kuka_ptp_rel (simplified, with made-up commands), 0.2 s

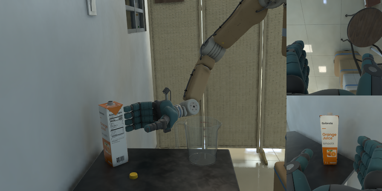R joints -34 42 76 83 46 69, 244 -775 116, 70 -71 0, -71 -70 0, 125, tips 0 -77 180, 43 74 184, 14 74 184, -14 74 184, -43 74 184. L joints 51 14 59 16 -108 98, 653 242 193, 0 0 -100, 0 -100 0, 156, tips 0 97 180, 43 -93 183, 14 -93 183, -14 -93 183, -43 -93 183. Torso joints 553. Camera 1236 -543 476, -95 -20 -24, -18 98 -7

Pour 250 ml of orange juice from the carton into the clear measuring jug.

R: GRIP(125.6)
